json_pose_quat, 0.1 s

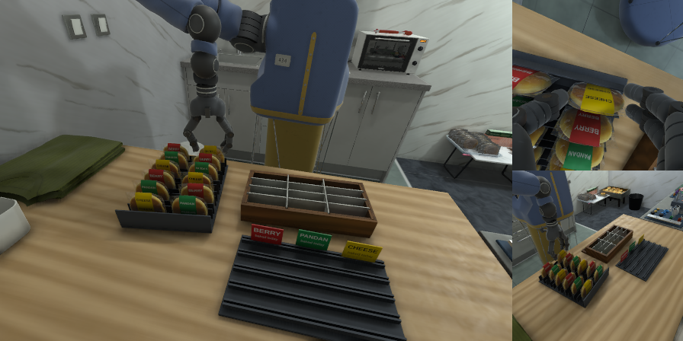R 526 -199 96, 0 0 -100, -46 89 0, 74, tips 0 -50 177, 15 43 178, -15 50 179. Base. Camera 1167 160 503, -79 -23 -57, -31 95 5
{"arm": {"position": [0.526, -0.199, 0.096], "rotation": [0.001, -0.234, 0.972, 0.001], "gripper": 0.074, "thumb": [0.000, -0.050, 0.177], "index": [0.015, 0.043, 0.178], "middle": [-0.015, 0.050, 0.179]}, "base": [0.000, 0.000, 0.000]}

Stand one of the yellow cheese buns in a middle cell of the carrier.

{"arm": {"gripper": 0.062, "thumb": [0.000, -0.048, 0.176], "index": [0.015, 0.047, 0.178], "middle": [-0.015, 0.046, 0.178]}}
